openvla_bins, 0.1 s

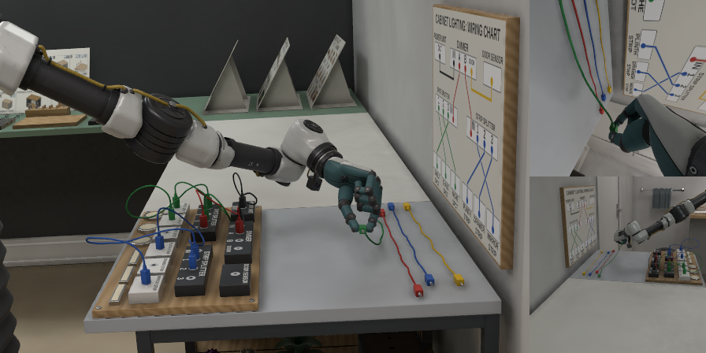R 177 88 1391, -3 77 -64, 100 0 -6, 1, tips 16 36 125, 15 59 127, 7 45 65, -10 42 57, -22 42 52. Base. Camera 1363, -6 -97 -25

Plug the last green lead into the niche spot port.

126 122 128 128 129 126 0 128 128 128 128 128 128 128 128 128 128 128 128 128 128 128 128 128 128
